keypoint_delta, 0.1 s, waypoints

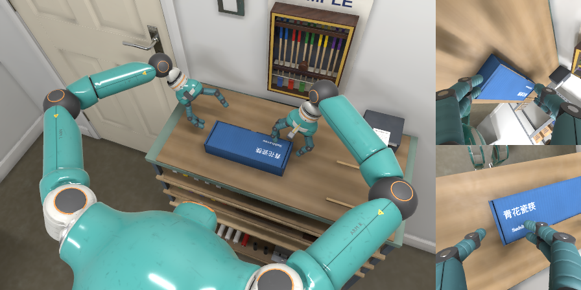R 131 894 585, -32 95 1, -77 -26 58, 66, tips 0 -47 145, 12 34 147, -12 38 147. L -100 887 714, 59 79 -20, 80 -52 30, 88, tips 0 53 146, 12 -50 146, -12 -55 147. Base. Camera 1855, -8 83 55, 100 9 0

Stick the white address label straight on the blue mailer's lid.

R525488470488501536523495544t500499500i500488500m500488500 L501485506493503476495501503t500499500i500505500m500500500 B499500500
